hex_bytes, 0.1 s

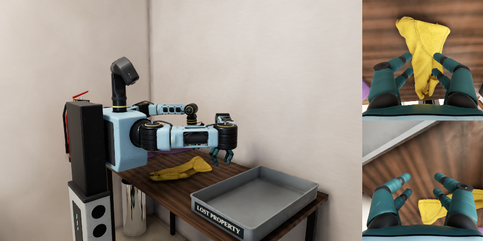R 207 445 1216, 0 100 0, -96 0 -28, 45, tips 19 -31 131, 19 30 131, -19 31 131, -19 -31 131. L 71 420 1417, 5 100 0, 58 -3 -81, 40, tips 19 28 131, 19 -28 131, -19 -28 131, -19 28 131. Base. Camera 562, 0 18 98, 100 0 0

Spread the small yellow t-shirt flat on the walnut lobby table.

81C7F57F28047F987E9A080080080080080080080080080080080080083C8958768167D4869A45800800800800800800800800800800800800800800800
